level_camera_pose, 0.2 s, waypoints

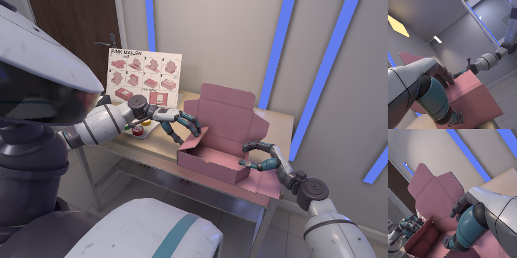R 217 558 631, -91 21 35, 31 -21 93, 50, tips 21 21 153, 30 91 155, 5 92 154. L -2 556 726, 68 68 -27, -63 73 27, 76, tips 21 -10 154, 30 -105 155, 6 -107 154. Base. Camera 1445, 2 58 82, 100 -4 0
R554640408409521535531479593050t500500500i500500500m500500500 L500639431568568473437573527076t500500500i500500500m500500500 B500500500

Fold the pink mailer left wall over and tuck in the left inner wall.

R554642408409520536532478592060t486491498i500500499m499500500 L502642431567569471438573529076i499500500
